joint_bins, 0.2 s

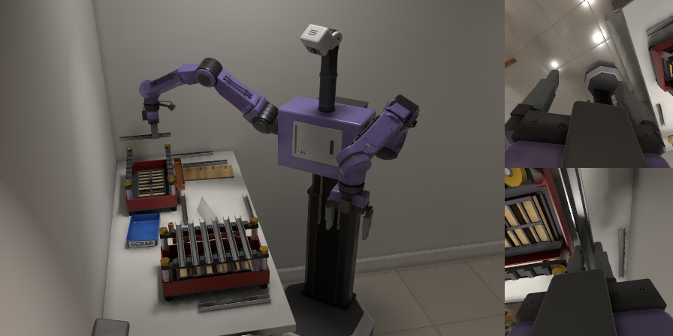R joints 154 38 -81 77 43 -75 -23, 161 -762 1052, 0 0 -100, -75 -67 1, 20. L joints 141 18 17 64 5 -97 36, 601 300 1162, 0 0 -100, 0 -100 0, 94. Torso joints 782. Base. Camera 1759 678 1975, -76 -45 -46, -50 86 -1

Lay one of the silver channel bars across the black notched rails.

120 101 136 154 135 129 135 1 128 128 128 129 128 128 128 255 128 128 128 128
